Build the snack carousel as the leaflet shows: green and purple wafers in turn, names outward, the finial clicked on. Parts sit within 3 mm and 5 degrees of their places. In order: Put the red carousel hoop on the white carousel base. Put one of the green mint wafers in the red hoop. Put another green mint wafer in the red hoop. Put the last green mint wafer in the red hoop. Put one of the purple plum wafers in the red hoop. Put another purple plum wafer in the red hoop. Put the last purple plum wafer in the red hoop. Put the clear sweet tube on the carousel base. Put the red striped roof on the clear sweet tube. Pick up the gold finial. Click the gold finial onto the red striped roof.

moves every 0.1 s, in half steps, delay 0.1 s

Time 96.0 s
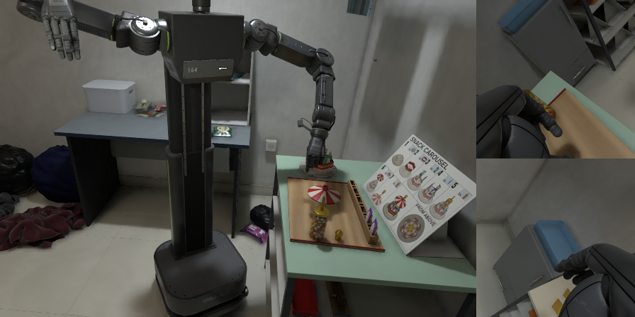C527 R410530434500600500547500412081t513490603i518589604m503590605r489590602l476588586e353508506 L572636507494600507525495597013t512478605i513443605m506463562r492466555l482467550e588555591

B514485537
B518481545
B521478553
B523476560
L500500500 B526474567
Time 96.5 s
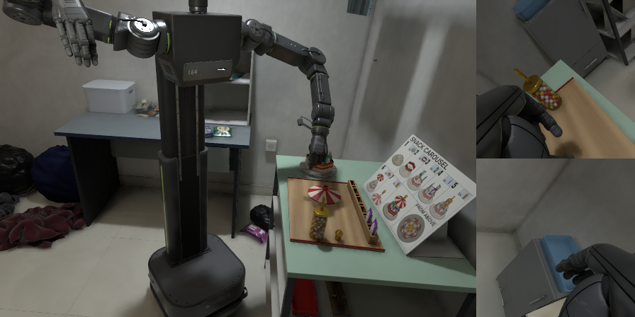C527 R428530415500600500560500420081t513490603i518589604m503590605r489590602l476588586e361508475 L576636513493600506509495599013t512478605i513443605m506463562r492466555l482467550e577555599

B528471572
B530470577
B532469580
B533468582
B533467584
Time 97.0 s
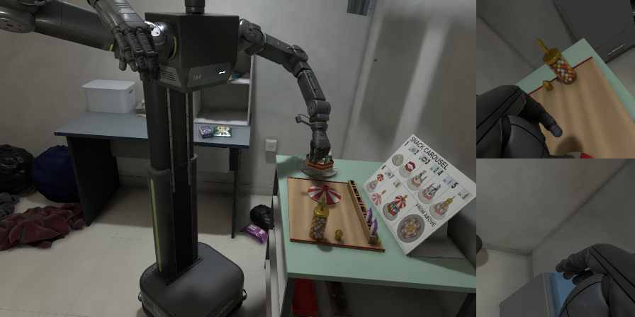C527 R465530390500600500580500440081t513490603i518589604m503590605r489590602l476588586e385508428 L581636525492600504481495598013t512478605i513443605m506463562r492466555l482467550e558555607

B533467584
B533467582
B532469580
B531470577
B529471573
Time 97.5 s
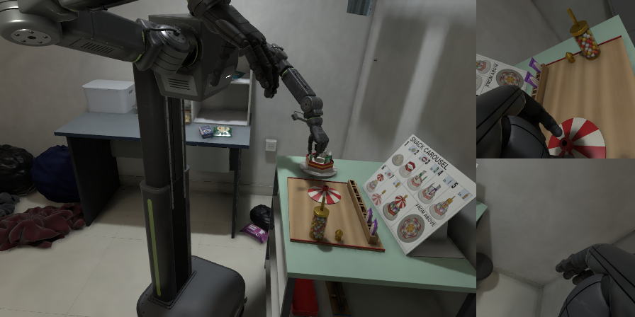C527 R513530374500600500594500466081t513490603i518589604m503590605r489590602l476588586e424508388 L583636538491600502453494588013t512478605i513443605m506463562r492466555l482467550e537555611

B526473567
B523476561
B521479554
B518482546
B514485537
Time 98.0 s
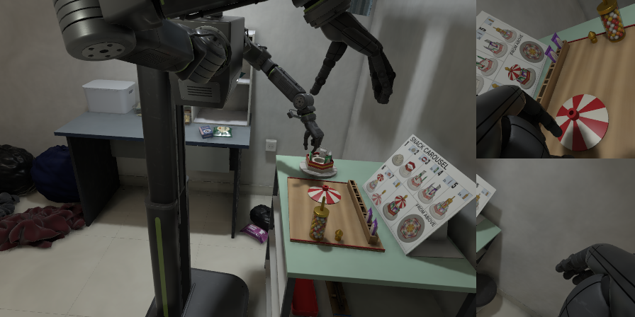C527 R550530373500600500599500489081t513490603i518589604m503590605r489590602l476588586e459508367 L581636549491600500434494575013t512478605i513443605m506463562r492466555l482467550e521555609

B510488528
B507492519
B504496509
hold
hold
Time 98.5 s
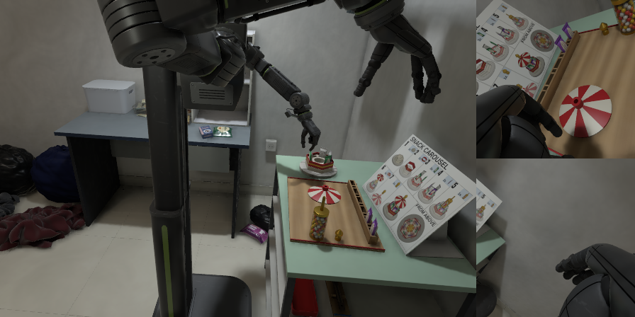C527 R563530375500600500600500496081t513490603i518589604m503590605r489590602l476588586e469508363 L581636552491600499429494570013t512478605i513443605m506463562r492466555l482467550e516555608

hold
hold
hold
hold
hold
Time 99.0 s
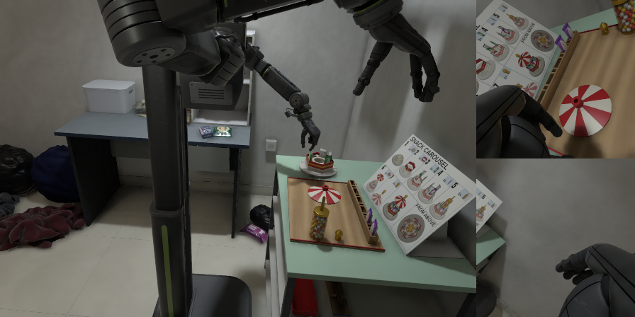C527 R563530375500600500600500496081t513490603i518589604m503590605r489590602l476588586e469508362 L581636552491600499429494570013t512478605i513443605m506463562r492466555l482467550e516555608

hold
hold
R497504502e502506499 L498506501e500506500
R498518501e502520499 L498518501e500520500
R498538501e500536500 L498536501e502538499
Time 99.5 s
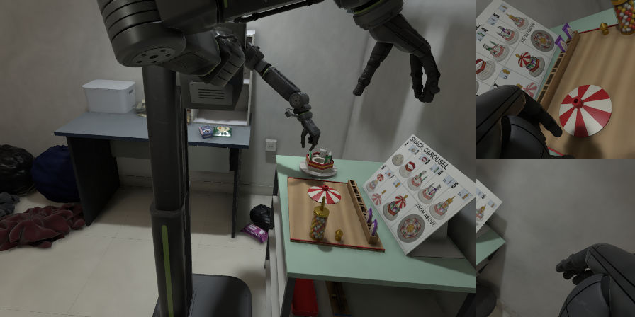C527 R563530375500600500600500496081t513490603i518589604m503590605r489590602l476588586e469509362 L581637552491600499429495570013t512478605i513443605m506463562r492466555l482467550e516556608

R497554499e498548501 L497552499e502552499
R497564499e496554501 L497564499e502560496
R496558501e498552501 L497560499e501556497
R497550502e500550500 L498552501e502552499
R496548501e502550499 L498548501e500550500
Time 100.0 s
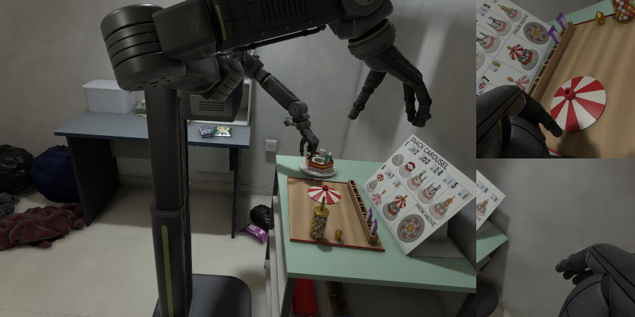C527 R563542375500600500600500496081t513490603i518589604m503590605r489590602l476588586e469520363 L580649552491600499429494570013t512478605i513443605m506463562r492466555l482467550e517568607

R497544499e502550499 L498544501e500548500
R497532499e506546498 L498532501e499540503
hold
hold
hold
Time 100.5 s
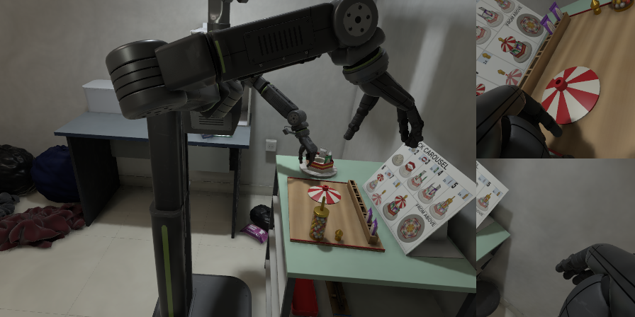C527 R563550375500600500600500496081t513490603i518589604m503590605r489590602l476588586e469528362 L581656552491600499429494570013t512478605i513443605m506463562r492466555l482467550e516575608

hold
hold
R498500501 L508490483500496500500t501502500i500498500
L520480461502490499500t501507500i500493500
L537470430501482497500t500508500i500492500
L549468407501476497500
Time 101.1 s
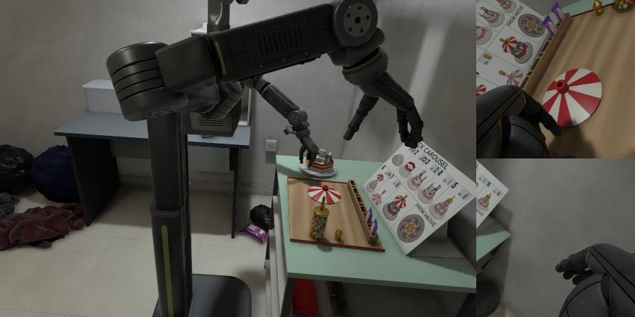C527 R563550375500600500600500496081t513490603i518589604m503590605r489590602l476588586e469528362 L583654548491600499426494567019t513482605i513439606m506463562r492466555l482467550e519577606

L558472392501474497500
L562478387502472496500
L564484386502472496500
L562488384502472496500
L562490384502472496500
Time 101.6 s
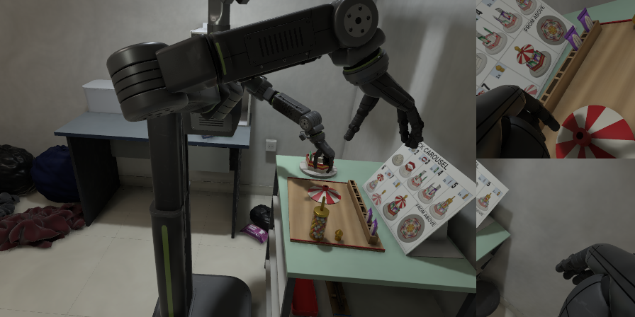C527 R563550375500600500600500496081t513490603i518589604m503590605r489590602l476588586e469528362 L596649525493600498414495551025t513486605i513435605m506463562r492466555l482467550e532591591

L562492384502472496500
L562494384502472496500
L562496384502474496500e562530377
L561500383502474496500e561520371
L560504384504474495500e554510364
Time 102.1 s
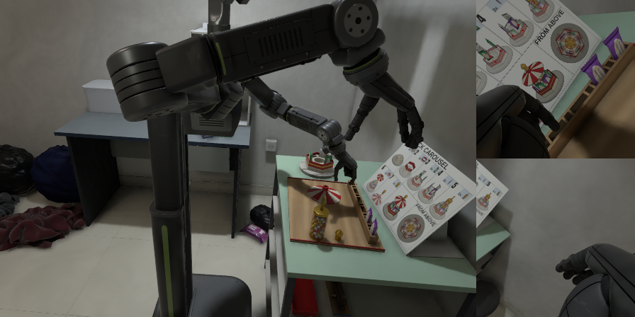C527 R563550375500600500600500496081t513490603i518589604m503590605r489590602l476588586e469528363 L610648500495600498406495533025t513487605i513435605m506463562r492466555l482467550e546600566

L561512385504472495500e546502356
L558518392504474495500
L547522411502478496500
L533522435502484496500
L519516463501490497500
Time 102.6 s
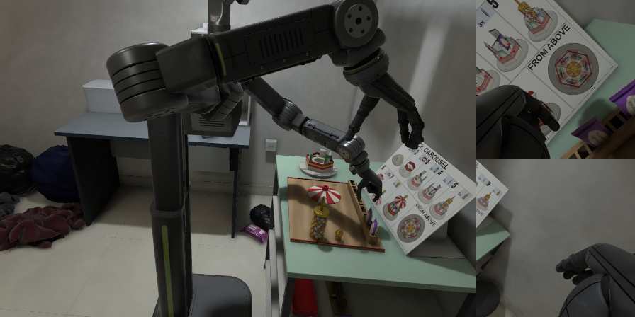C527 R563550375500600500600500496081t513490603i518589604m503590605r489590602l476588586e469528363 L623651477496600500401496514025t513487605i513435605m506463562r492466555l482467550e554599538

L507508486
hold
hold
hold
hold
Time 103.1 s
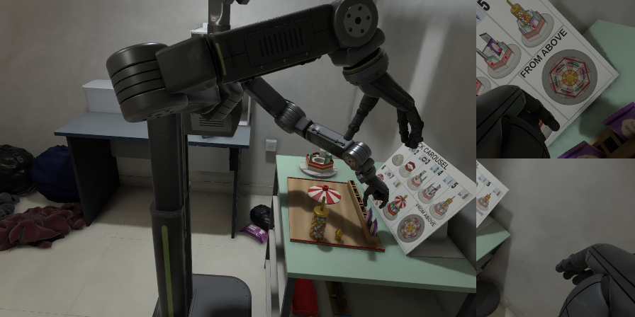C527 R563550375500600500600500496081t513490603i518589604m503590605r489590602l476588586e469528363 L625653474497600500401497511025t513487605i513435605m506463562r492466555l482467550e554598534

hold
L497516502t500494500i500505500
L497530502501498502500
L496542501t500494500i500505500
L497540502503498501500t500495500i500505500
